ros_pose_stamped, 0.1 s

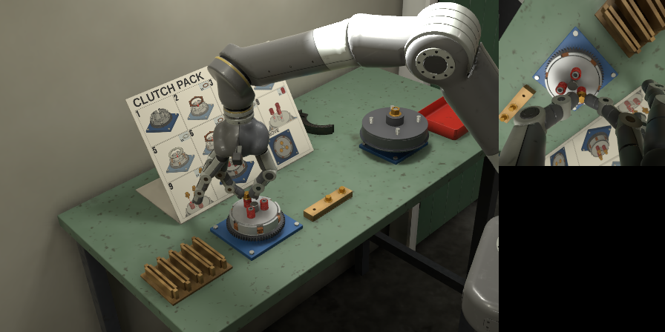R 635 88 99, 0 -1 -100, 93 36 0, 7, tips 0 -17 176, 30 100 174, 0 14 177, -30 100 174. Base. Camera 55 1055 897, 42 -72 -55, -88 -46 -7
pose: {position: {x: 0.6354, y: 0.0877, z: 0.0985}, orientation: {x: 0.568, y: 0.823, z: -0.002, w: 0.001}}
gripper: {position: 0.0073}
thumb: {thumb_x: 0.0000, thumb_y: -0.0169, thumb_z: 0.1760}
index: {index_x: 0.0303, index_y: 0.1004, index_z: 0.1737}
middle: {middle_x: 0.0000, middle_y: 0.0137, middle_z: 0.1772}
ring: {ring_x: -0.0303, ring_y: 0.1002, ring_z: 0.1741}
base: {forward: 0.0000, left: 0.0000, turn_left: 0.000}

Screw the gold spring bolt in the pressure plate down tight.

pose: {position: {x: 0.6355, y: 0.0878, z: 0.0984}, orientation: {x: 0.744, y: 0.668, z: -0.003, w: 0.001}}
gripper: {position: 0.0000}
thumb: {thumb_x: 0.0000, thumb_y: -0.0063, thumb_z: 0.1713}
index: {index_x: 0.0303, index_y: 0.0959, index_z: 0.1754}
middle: {middle_x: 0.0000, middle_y: 0.0012, middle_z: 0.1720}
ring: {ring_x: -0.0303, ring_y: 0.0973, ring_z: 0.1751}
base: {forward: -0.0002, left: 0.0000, turn_left: 0.000}
